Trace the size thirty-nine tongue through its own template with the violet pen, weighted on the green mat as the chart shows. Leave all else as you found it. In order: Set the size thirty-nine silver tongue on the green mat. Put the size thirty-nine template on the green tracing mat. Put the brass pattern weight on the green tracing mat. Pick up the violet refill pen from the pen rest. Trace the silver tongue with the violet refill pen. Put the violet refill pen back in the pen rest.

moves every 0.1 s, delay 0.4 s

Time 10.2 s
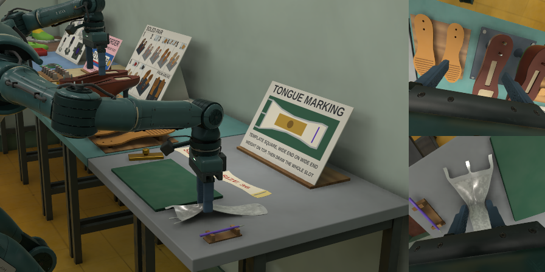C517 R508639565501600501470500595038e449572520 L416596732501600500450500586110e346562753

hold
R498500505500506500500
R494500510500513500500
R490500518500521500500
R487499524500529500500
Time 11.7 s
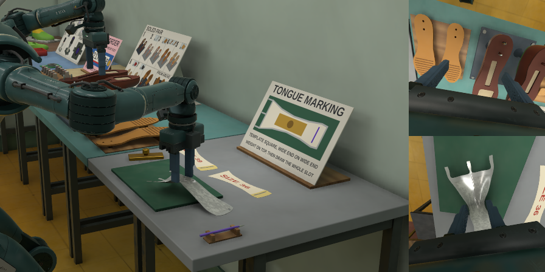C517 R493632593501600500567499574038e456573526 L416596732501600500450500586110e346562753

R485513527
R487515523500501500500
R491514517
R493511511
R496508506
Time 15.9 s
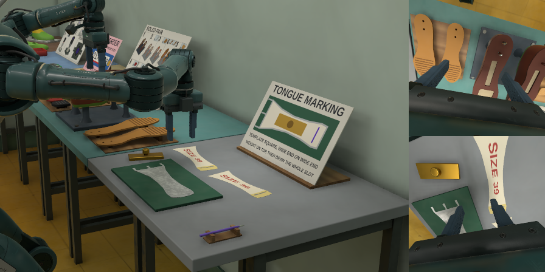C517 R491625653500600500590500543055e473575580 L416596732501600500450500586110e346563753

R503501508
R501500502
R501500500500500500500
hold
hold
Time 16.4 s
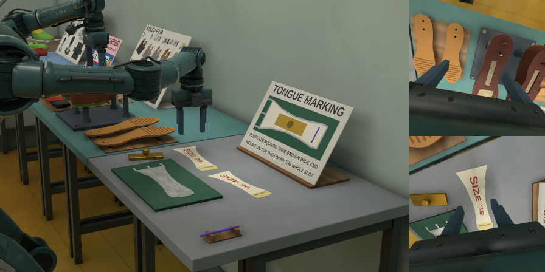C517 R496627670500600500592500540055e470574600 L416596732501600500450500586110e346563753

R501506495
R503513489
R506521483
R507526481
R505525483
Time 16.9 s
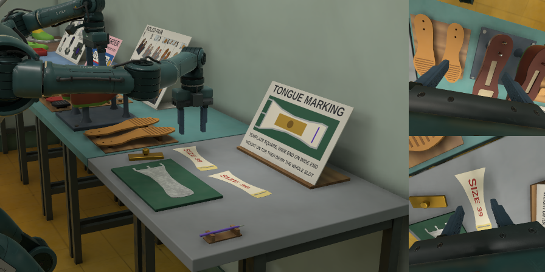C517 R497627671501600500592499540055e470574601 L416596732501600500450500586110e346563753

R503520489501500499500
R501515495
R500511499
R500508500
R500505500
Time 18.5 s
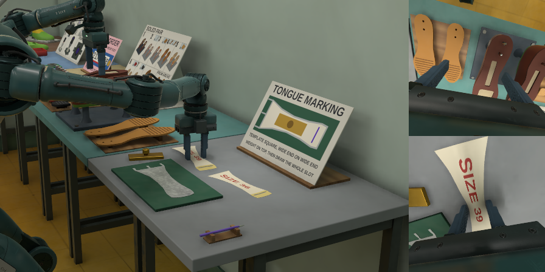C517 R500643661501600501592499540032e471582592 L416596732501600500450500586110e346563753

R501496500
R500489500
R500483501
R500480501
R500481500
R500485499
R500491499
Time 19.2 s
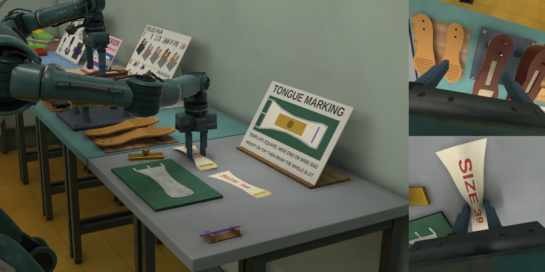C517 R500641661501600501592498540030e471581591 L416596732501600500450500586110e346563753

hold
hold
hold
R498501494500499500500
R495501486
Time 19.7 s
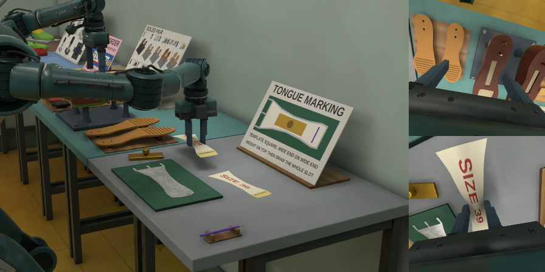C517 R500633661501600501592498540030e472577591 L416596732501600500450500586110e346563753

R491500475500499500500
R487500466499498501500
R486501461499498501500
R485501458500498500500
R484500457500498500500
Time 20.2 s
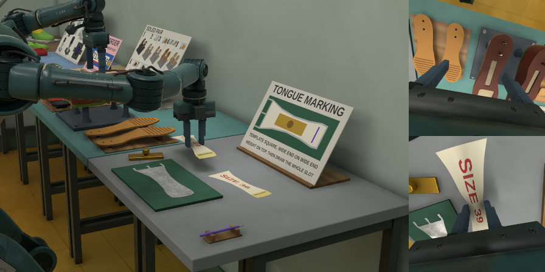C517 R498633657502600501591498541030e472578587 L416596732501600500450500586110e346563753

R484500457500498501500
R485501458500498501500
R485501459499498501500
R485502461499498501500
R487504464500498501500
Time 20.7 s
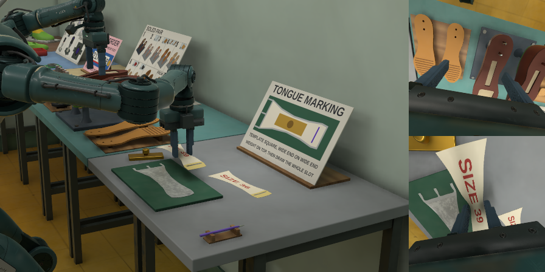C517 R491633634502600501590498544030e472578563 L416596732501600500450500586110e346563753

R491508474500498501500
R494512485
R497513493
R500511497
R500508499
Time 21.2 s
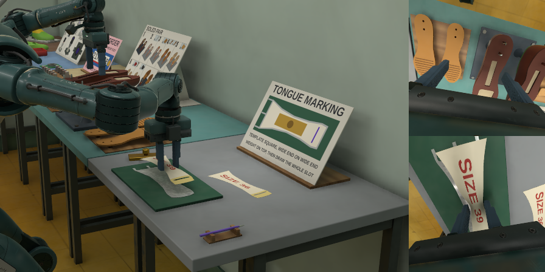C517 R483635613501600501588499548030e465577541 L416596732501600500450500586110e346563753

R500505501
R500502501
hold
hold
R501501500
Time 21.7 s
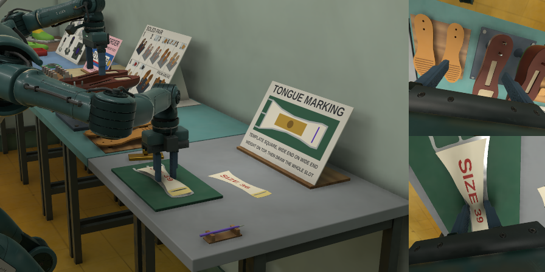C517 R482640610500600501588499548030e463578538 L416596732501600500450500586110e346563753

R501501500500500500508
hold
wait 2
R500500500500500500509
hold
R500500500500500500507
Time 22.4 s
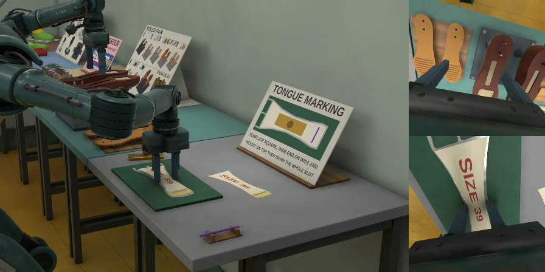C517 R482641610500600501588499548038e463579538 L416596732501600500450500586110e346563753

hold
hold
R500496500
R500491501
R497485506
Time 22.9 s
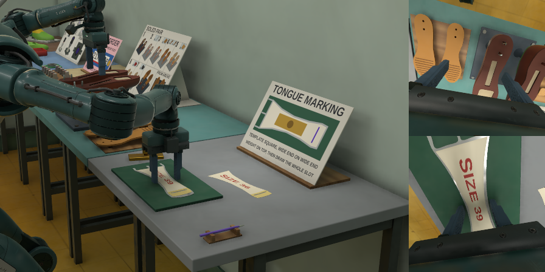C517 R482641610500600501588499548054e463579538 L416596732501600500450500586110e346563753

R494479511e505491507
R492476515
R491477517
R493482515
R495488510
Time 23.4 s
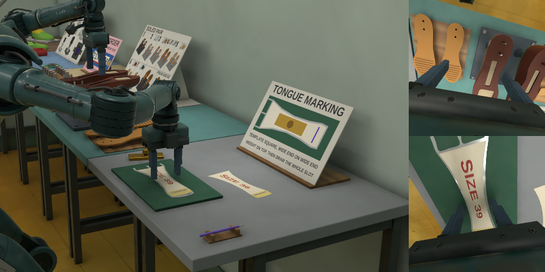C517 R482638611500600501588499548054e463578538 L416596732501600500450500586110e346563753

R498494504
hold
hold
hold
R498501506500501500497
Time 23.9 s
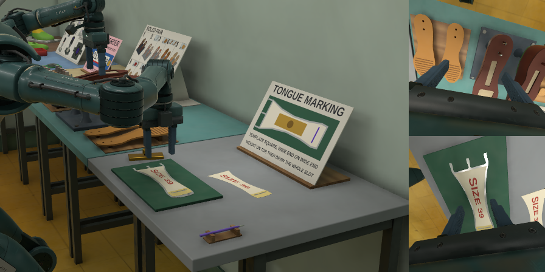C517 R478626619500600501588499548054e467574544 L416596732501600500450500586110e346562753

R496502513500502500494
R493503523500504500500
R490504531500506500497
R488505539500507500500
R486505545500507499497
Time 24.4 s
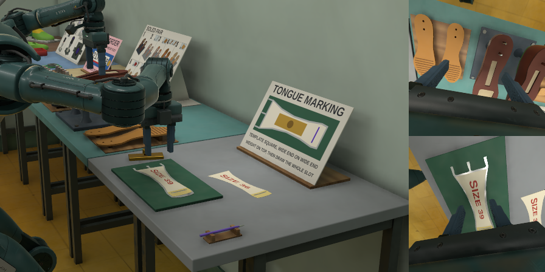C517 R477626621500600501588499547048e467574545 L416596732501600500450500586110e346562753

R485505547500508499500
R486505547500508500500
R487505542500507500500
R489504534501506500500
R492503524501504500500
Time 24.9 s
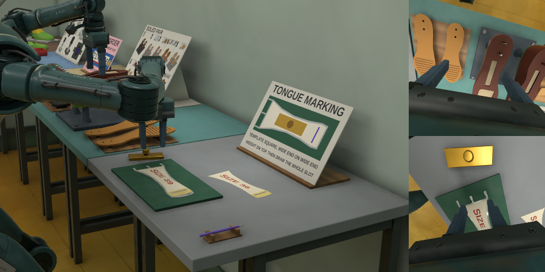C517 R470628641501600500593499536042e472577563 L416596732501600500450500586110e346562753

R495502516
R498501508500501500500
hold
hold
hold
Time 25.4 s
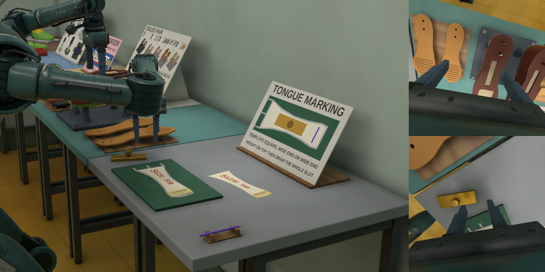C517 R464631660500600500597500526042e473579585 L416596732501600500450500586110e346562753

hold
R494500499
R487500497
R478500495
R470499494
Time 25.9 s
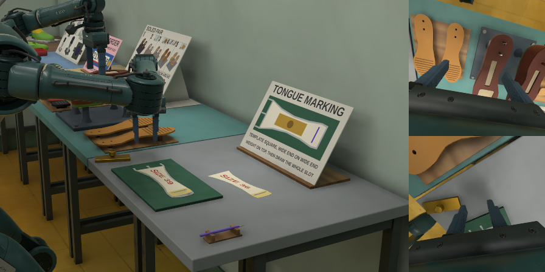C517 R464631661500600500597500525042e472580587 L416596732501600500450500586110e346562753

R467500494e500499501
R468500494500500500500
R475500495
R484500497
R492500498
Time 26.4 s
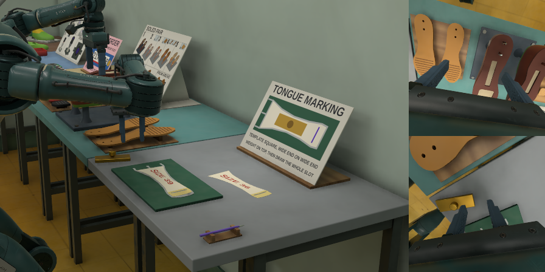C517 R453631658501600500597499525042e472580586 L416596732501600500450500586110e346562753

R497500499
hold
hold
R497503498500500500497
R495507496500500500493
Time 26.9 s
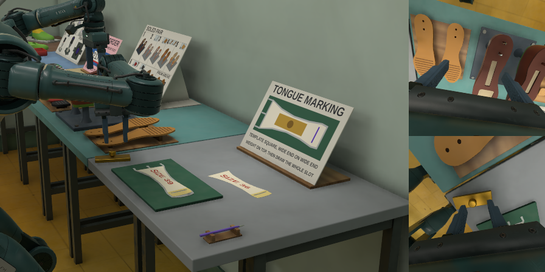C517 R443631656501600500597499525042e472580587 L416596732501600500450500586110e346562753

R494511496
R495514496500500500497
R497515498
R499515499
R500512500
R500508500
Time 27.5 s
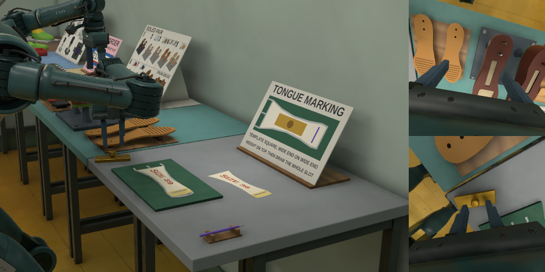C517 R441634655500600500597499525035e472582587 L416596732501600500450500586110e346562753

hold
hold
R500500500500500500468
hold
hold
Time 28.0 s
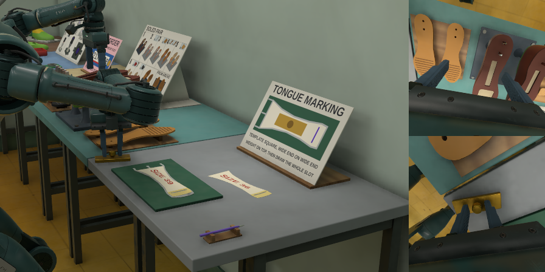C517 R440641654501600500597499525032e471586586 L416596732501600500450500586110e346562753

hold
R500499500
R500495500
R500490500
R500482500
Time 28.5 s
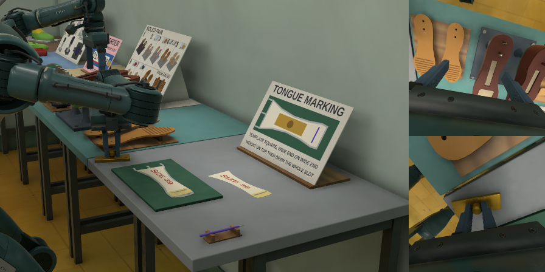C517 R440641654501600500597499525019e471586586 L416596732501600500450500586110e346562753

R500477500
R500480500
R500486501
hold
R500497500
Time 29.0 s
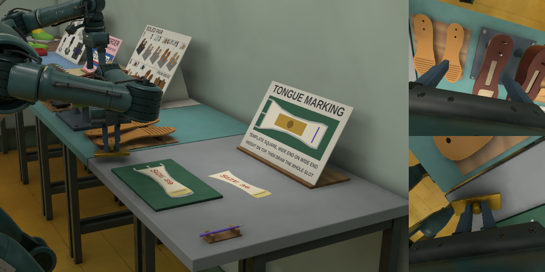C517 R440635654500600500597500525019e471584586 L416596732501600500450500586110e346562753

hold
R500499500
R501500499
R505500495500504500500
R510499489500510500500
R518498480500517500500
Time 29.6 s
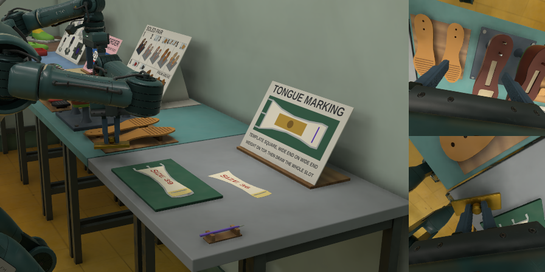C517 R440631654501600500597499525019e472581587 L416596732501600500450500586110e346562753

R525499472500523500500
R530499468500527500500
R531499467500529500500
R531499466500529500500
R531499466499528500500
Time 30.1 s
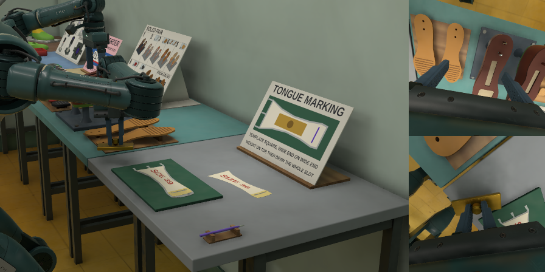C517 R445631649501600500599499510019e473581580 L416596732501600500450500586110e346562753

R532498466499528499500
R532499467500529499500
R531500467500529500500
R529500468500526500500
R523504474500521500500
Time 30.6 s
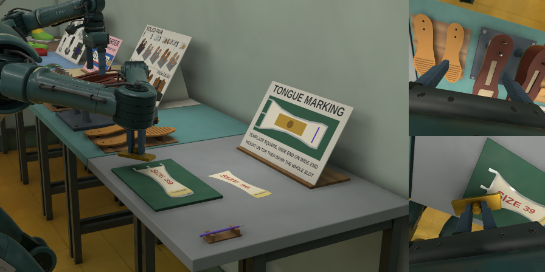C517 R462631631500600500590500457019e470580557 L416596732501600500450500586110e346562753

R516508482500515500500
R509511491499508499500
R503512497499503499500
R500510500
R499507500e500499499
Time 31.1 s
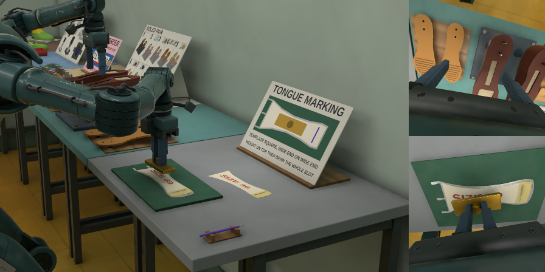C517 R479632614500600501558501418019e464578540 L416596732501600500450500586110e346562753

R500505500
R500502500
R500501500
hold
hold
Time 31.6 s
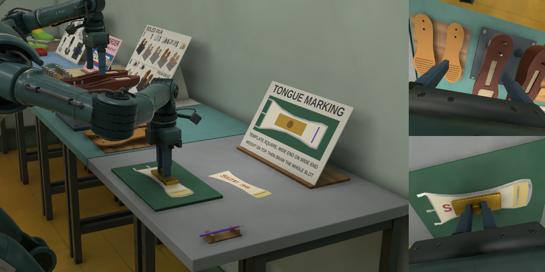C517 R481638612501600500551500414019e463579539 L416596732501600500450500586110e346562753

R499502500500500500521
hold
R500501500
hold
hold
hold
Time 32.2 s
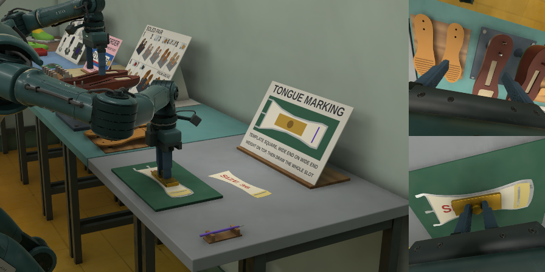C517 R481638612501600500551500414022e463579539 L416596732501600500450500586110e346562753

R500496501
R500490501
R502484497501500499500
R504479489502500498500
R508479479503500495500
R514486468505500491500
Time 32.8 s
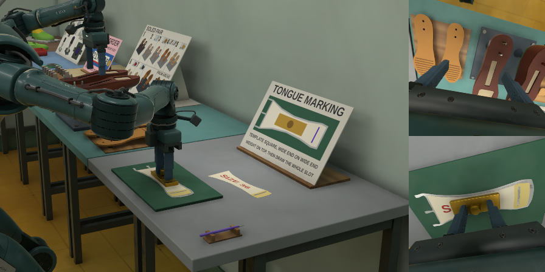C517 R481638612501600500551500414040e463579539 L416596732501600500450500586110e346562753

R518493459506501489500
R519496454506501488500
R520497452507500487500
R520498453507500486500
R520498452507501486497
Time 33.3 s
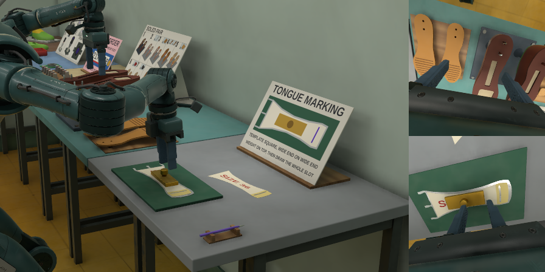C517 R485629603509599506551500414040e457575529 L416596732501600500450500586110e346562753

R520498452507500487500
R520500452508500487496e458487482
R520502452508501487500e462491486
R520502452507501487500
R519502453507500487500
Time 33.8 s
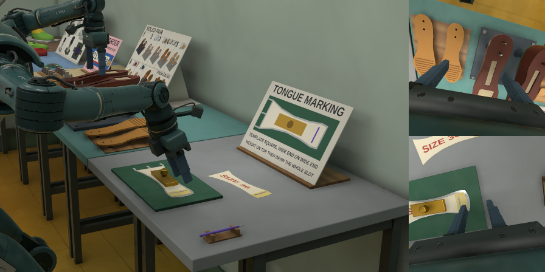C517 R497627578533592519550499414038e434566508 L416596732501600500450500586110e346562753

R518502454507500487496
R518501455507500487500e485510496
R515500462505500489500e486517496
R510500474503500492500
R506500485502500495500
